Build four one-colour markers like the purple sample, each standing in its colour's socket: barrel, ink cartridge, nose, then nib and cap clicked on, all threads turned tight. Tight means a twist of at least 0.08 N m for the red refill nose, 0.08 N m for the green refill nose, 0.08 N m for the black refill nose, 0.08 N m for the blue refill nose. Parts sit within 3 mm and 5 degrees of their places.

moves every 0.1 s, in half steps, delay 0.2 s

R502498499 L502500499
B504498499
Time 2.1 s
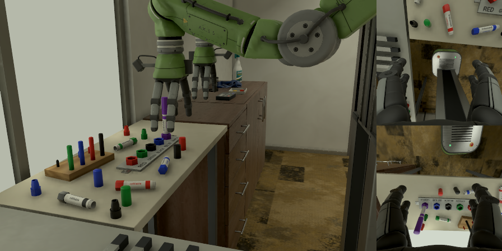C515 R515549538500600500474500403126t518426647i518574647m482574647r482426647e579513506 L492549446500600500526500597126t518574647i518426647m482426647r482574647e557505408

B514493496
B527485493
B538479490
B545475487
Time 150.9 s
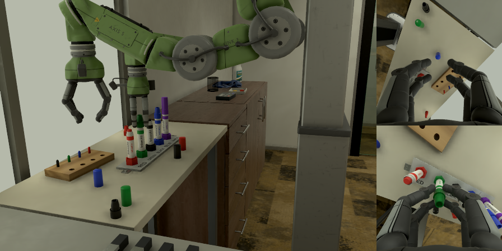C515 R461570522500600500485500599012t519486646i518514647m482514647r482487646e538512530 L437550464500600500402500481032t519523647i518476646m482476646r482524647e507514444

Rt500505500i500495500m500495500r500505500e497508499
Ri500495500m500495500
Rt500505500i500495500m500495500r500505500
Rt500505500i500495500m500495500r500505500
Rt500505500i500495500m500495500r500505500
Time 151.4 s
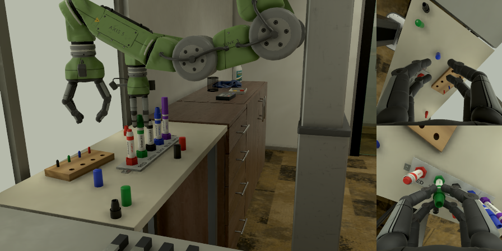C515 R461570522500600500486500599004t519490647i518510647m482510647r482490647e538513530 L437550464500600500402500481032t519523647i518476646m482476646r482524647e507514444

Rt500505498i500492497m500492497r500507497
Rt500514493i500479489m500479489r500520489
Rt500521488i500469481m500469481r500530481
Rt500522487i500468479m500468479r500531480
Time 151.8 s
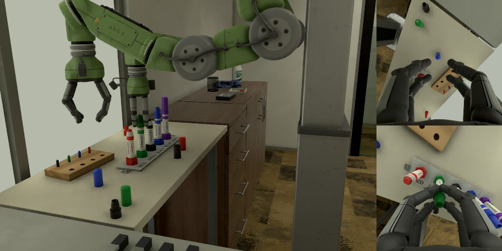C515 R461569522500600500486500599000t519494647i518507647m482507647r482494647e538513530 L437550464500600500402500481032t519523647i518476646m482476646r482524647e507514444

Ri500471481
Rm500471481
R503498501500506500500
R503498501500546500500
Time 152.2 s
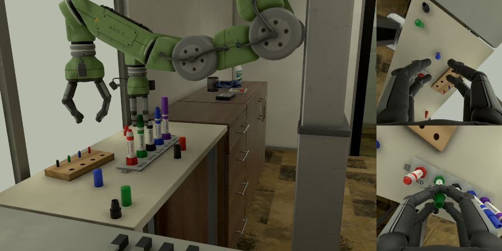C515 R461570522500600500486500599000t519497646i518503645m482503646r482496645e538513530 L437550464500600500402500481032t519523647i518476646m482476646r482524647e507514444

R502498499500588500500
R502500499500606500500
R503500501500610500500
R503500501500610500500
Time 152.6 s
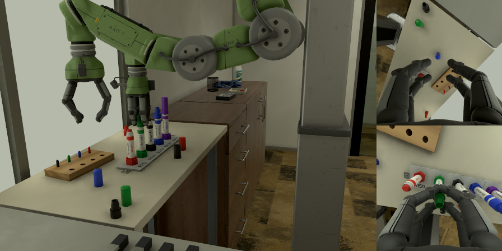C515 R461569522500600500520500598000t519497645i518503646m482504646r482497645e537515530 L437550464500600500402500481032t519523647i518476646m482476646r482524647e507514444

R503500501500610500500m500470480
R502500499500610500500
R502498499500610500500
R503498501500610500500
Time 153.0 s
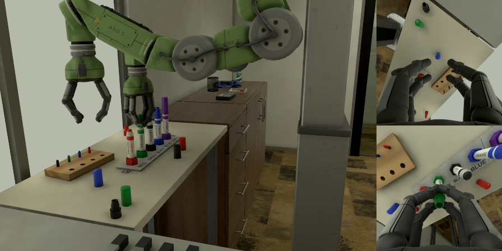C515 R461570522500600500586500550000t519496646i518504646m482504646r482497645e537519530 L437550464500600500402500481032t519523647i518476646m482476646r482524647e507514444

R501498502500610500500
R503500501500610500500
R502500499500610500500r500528482
R502500499500610500500
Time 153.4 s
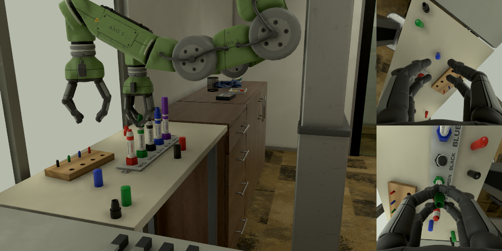C515 R461570522500600500595500469000t519497645i518503646m482504646r482498645e536524530 L437550464500600500402500481032t519523647i518476646m482476646r482524647e507514444

R503498501500610500500
R503498501500610500500
R501500502500610500500e496506500
R500500500500610500500i500470480
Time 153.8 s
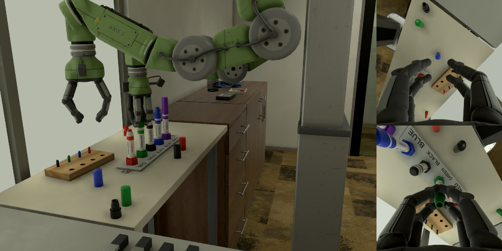C515 R461570522500600500540500409000t519496646i518504646m482505647r482498645e535528530 L437550464500600500402500481032t519523647i518476646m482476646r482524647e507514444

R504500500500610500500e498502501
R504498500498610501500e500498500
R503498501498610501500e500498500
R502500499500610500500
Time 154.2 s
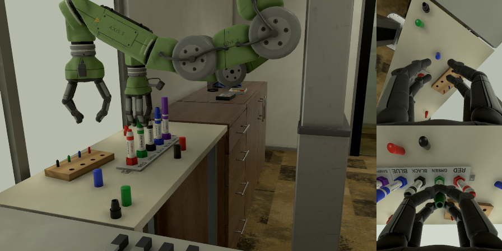C515 R461570522500600500459500409000t519496646i518504646m482506647r482498645e534530530 L437550464500600500402500481032t519523647i518476646m482476646r482524647e507514444

R502500499500610500500e496504500
R501498502500610500500e500494500 Le498502501
R503498501500610500500
R503498501501610502500m500467478
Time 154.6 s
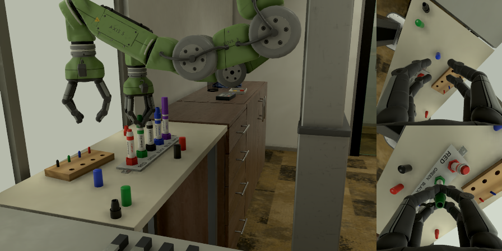C515 R461570522500600500405500469000t519497645i518504646m482506647r482499644e534531530 L437550464500600500402500481032t519523647i518476646m482476646r482524647e507514444

R503498501498602501500
R502498499498564501500
R500498500500522500500
R503500501500504500500
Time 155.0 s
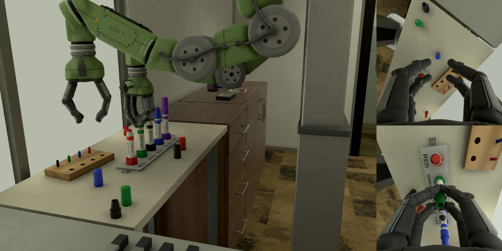C515 R461570522500600500412500548000t519497645i518504646m482506647r482500644e534533530 L437550464500600500402500481032t519523647i518476646m482476646r482524647e507514444

hold
hold
hold
hold
